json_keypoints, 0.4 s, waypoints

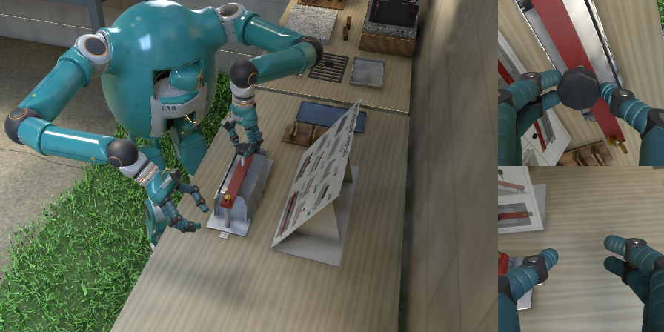R 655 -173 180, 60 52 -61, 65 -76 0, 45, tips 0 -31 146, 12 30 146, -12 31 146. L 477 49 186, 2 0 -100, -96 -28 -2, 36, tips 0 26 146, 12 -26 146, -12 -27 146. Base. Camera 1399 -475 1066, -64 38 -67, 49 87 3
{"right": {"points": [583.3, -235.5, 253.3, 634.0, -148.7, 180.3, 676.4, -197.6, 180.2], "thumb": [0.0, -31.4, 145.5], "index": [11.5, 30.2, 146.3], "middle": [-11.5, 30.6, 146.4]}, "left": {"points": [474.6, 49.1, 305.6, 450.6, 40.9, 185.1, 504.0, 56.8, 186.3], "thumb": [0.0, 26.2, 145.5], "index": [11.5, -26.1, 146.5], "middle": [-11.5, -27.1, 146.5]}, "base": [0.0, 0.0, 0.000]}

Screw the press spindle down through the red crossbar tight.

{"right": {"points": [582.6, -235.6, 252.2, 633.5, -148.6, 179.4, 676.1, -197.9, 179.4], "thumb": [0.0, -31.3, 145.4], "index": [11.5, 30.1, 146.5], "middle": [-11.5, 30.1, 146.7]}, "left": {"points": [483.7, 69.0, 305.8, 455.2, 59.2, 184.8, 519.4, 78.9, 186.8], "thumb": [0.0, 32.9, 144.7], "index": [11.5, -33.2, 146.5], "middle": [-11.5, -33.3, 146.5]}, "base": [0.2, -0.3, 0.000]}
